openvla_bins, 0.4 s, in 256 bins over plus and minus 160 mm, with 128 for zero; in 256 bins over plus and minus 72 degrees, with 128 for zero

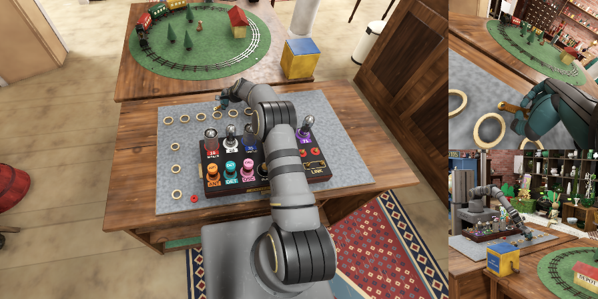R -10 -193 963, -29 56 78, -10 -83 55, 4, tips 15 26 91, 16 48 92, 5 37 57. Base. Head -9 56. Camera 725, 0 -56 -83

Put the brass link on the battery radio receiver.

133 131 137 128 128 128 4 128 128 128 128 128 128 128 128 128 128 128 128 128 128
